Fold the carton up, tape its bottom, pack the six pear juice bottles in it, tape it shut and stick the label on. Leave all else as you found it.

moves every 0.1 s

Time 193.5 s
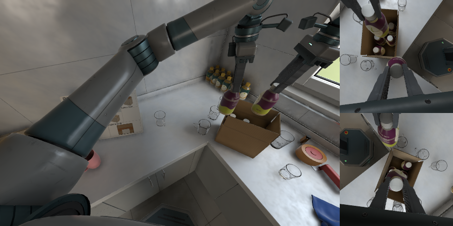C547 R605571347482598506532500595032e649538272 L566571348518598494468500405032e475536342 E512546

B500490446
B500492451
B500493457
B500494464
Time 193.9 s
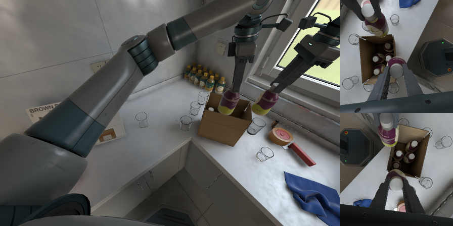C547 R605571347482598506532500595032e649538272 L566571348518598494468500405032e475536343 E512546

B500495471
B500496478
B500497485
B500498492
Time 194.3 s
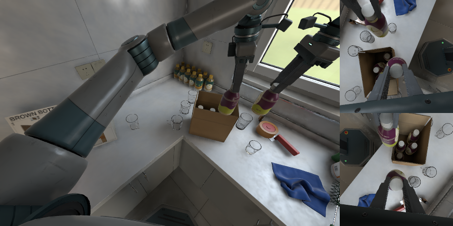C547 R605571347482598506532500595032e649538272 L566571348518598494468500405032e475536343 E512546

hold
hold
hold
hold
